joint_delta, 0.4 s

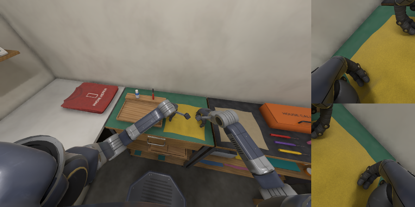R joints 63 42 -84 100 32 -66 19, 509 -204 14, 1 1 -100, 98 20 1, 45, tips 15 6 124, 24 66 125, 6 66 125, -10 40 66, -21 39 59. L joints 3 32 -49 87 4 -76 33, 514 -26 15, 1 0 -100, -97 25 -1, 41, tips 15 -8 124, 24 -64 126, 6 -64 125, -10 -40 66, -21 -39 60. Torso joints 551. Base. Camera 106 14 608, 63 12 -76, 18 -98 0

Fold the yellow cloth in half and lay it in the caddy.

R483504508479501508499482t500504500i500494500m500494500r500500500l500500500 L496509503480505509498488t500496500i500510500m500508500r500500500l500500500 B500500500
